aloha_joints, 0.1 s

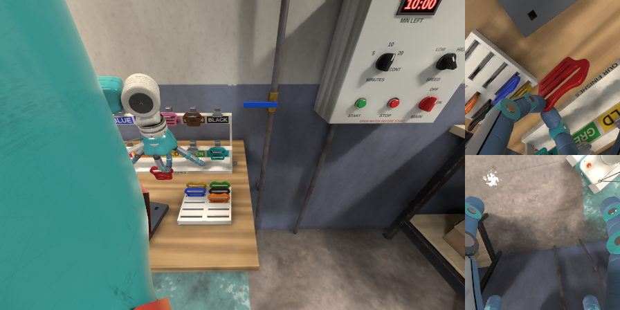R joints 87 42 -48 71 85 -115 -44, 537 -218 520, 0 0 -100, 0 100 0, 126, tips 0 -73 123, 72 0 123, 0 72 123, -72 0 123. L joints -32 53 4 125 40 -82 -18, 199 497 141, 8 13 -99, -82 57 1, 126, tips 0 101 103, 5 0 123, 0 -98 106, -7 0 123. Torso joints 663. Base. Head 55 35. Camera 126 72 454, 47 67 -57, 82 -57 0
[-0.556, 0.917, 0.073, 2.177, 0.694, -1.438, -0.318, 1.00, 0.000, 0.101, 0.103, 0.005, 0.000, 0.123, 0.000, -0.098, 0.106, -0.007, 0.000, 0.123, 1.510, 0.739, -0.836, 1.233, 1.492, -2.009, -0.777, 1.00, 0.000, -0.073, 0.123, 0.072, 0.000, 0.123, 0.000, 0.072, 0.123, -0.072, 0.000, 0.123, 0.663, 0.000, 0.000, 0.000, 0.958, 0.609]

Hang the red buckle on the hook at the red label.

[-0.686, 0.960, 0.183, 2.099, 0.803, -1.324, -0.444, 1.00, 0.000, 0.101, 0.103, -0.011, 0.000, 0.112, 0.000, -0.100, 0.105, 0.011, 0.000, 0.111, 1.510, 0.739, -0.836, 1.233, 1.491, -2.009, -0.776, 1.00, 0.000, -0.073, 0.123, 0.072, 0.000, 0.123, 0.000, 0.072, 0.123, -0.072, 0.000, 0.123, 0.663, 0.000, 0.000, 0.000, 0.958, 0.610]
